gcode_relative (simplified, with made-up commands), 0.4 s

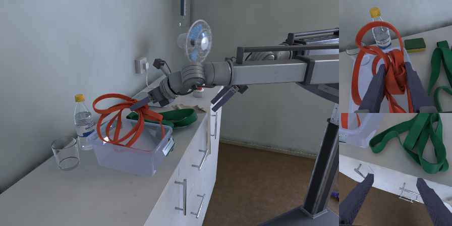R 609 -215 151, 60 -28 -75, -51 -85 -9, 80. L 911 -230 200, 50 -67 -55, -81 -58 -4, 33. Camera 1118 504 529, -36 -83 -43, -91 41 -2

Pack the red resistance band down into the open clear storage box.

T1 G91 G1 X-0.6 Y0.3 Z-38.3 A-0.5 B-1.0 C0.0 S80.0
T2 G91 G1 X0.0 Y-0.7 Z-40.2 A0.0 B0.0 C0.0 S23.4
